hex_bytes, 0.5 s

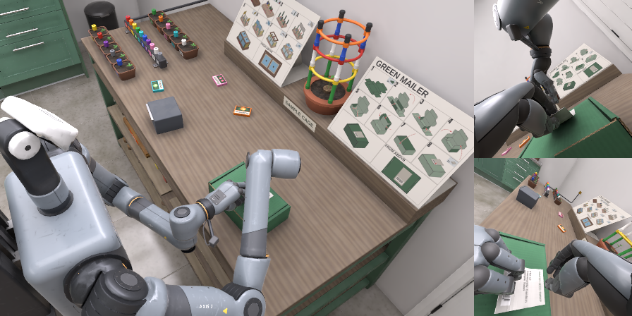R 102 885 688, -1 100 1, -15 -1 99, 8, tips 16 35 124, 25 59 125, 6 59 124, -13 40 67. L 44 911 631, 54 71 45, -52 70 -49, 0, tips 16 -41 122, 24 -53 124, 6 -55 124, -14 -43 56. Base. Camera 1819, 2 75 66, 100 -2 0

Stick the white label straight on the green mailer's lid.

8587AC976800800800E9780080080080080080080080080080080080080080B812800800800FFF800800800800800800800800800800800800800800800
